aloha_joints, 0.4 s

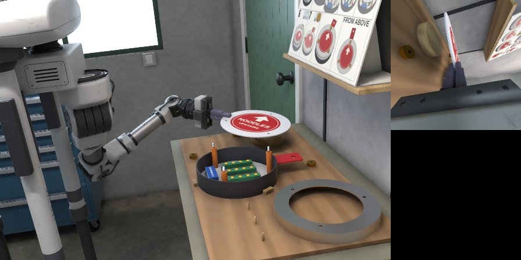R joints -111 44 71 104 -120 -69 -27, 648 276 107, 77 -64 -9, 7 -6 100, 2. Torso joints 649. Base. Camera 426 -1020 564, 8 93 -35, 99 -12 -10
[-1.935, 0.761, 1.235, 1.812, -2.092, -1.207, -0.472, 0.02, 0.649, 0.000, 0.000, 0.000]

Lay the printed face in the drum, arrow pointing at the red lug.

[-1.862, 0.761, 1.223, 1.840, -2.276, -1.396, -0.443, 0.00, 0.649, 0.000, 0.000, 0.000]
